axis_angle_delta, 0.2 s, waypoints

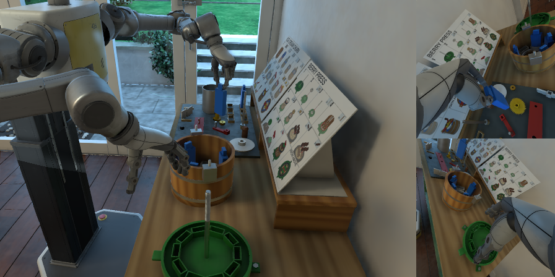R 461 -407 1055, 0 0 -100, 68 73 0, 104, tips 9 -10 133, 25 112 135, 6 113 135, -11 113 131. L 543 192 1064, -1 1 -100, -77 64 1, 11, tips 15 -31 134, 17 -68 135, 7 -49 68, -11 -46 61. Base. Camera 653 -925 1463, -12 86 -50, 99 15 2

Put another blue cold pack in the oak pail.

right position: 0.0 0.0 0.0; rotation: 0.93 -0.36 -0.05 0.1; thumb: 0.0 0.0 0.0; index: 0.0 0.0 0.0; middle: 0.0 0.0 0.0; ring: 0.0 0.0 0.0
left position: -0.2 -6.6 1.8; rotation: -0.04 -0.06 1.00 8.5; gripper: 0.0; thumb: 0.1 -1.1 -0.3; index: 0.0 1.0 -0.2; middle: 0.0 0.0 0.0; ring: 0.0 0.0 0.0
base: 0.0 0.0 0.0
